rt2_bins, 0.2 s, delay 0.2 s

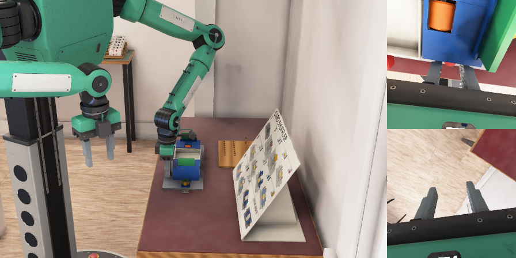R 415 -294 331, 1 1 -100, 41 91 1, 50. L 320 199 25, 0 -1 -100, 43 -90 1, 29. Base. Camera 1129 -1153 902, -42 81 -41, 89 46 0

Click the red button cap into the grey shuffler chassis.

0 128 128 128 128 128 128 140 125 131 143 128 128 128 187 128 128 128
